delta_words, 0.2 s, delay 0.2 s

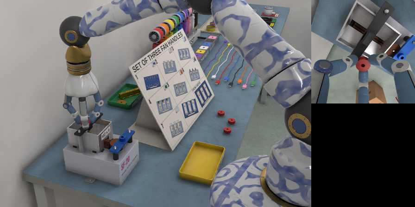R -191 536 863, 0 100 1, 94 0 -33, 21, tips 0 -19 147, 17 9 147, -15 9 146. Base. Camera 714, 0 49 87, 100 0 0

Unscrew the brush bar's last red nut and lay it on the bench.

R right 90 up 4 away 33 cw 11 close 15t500506498i491495496m508496496 B500500500
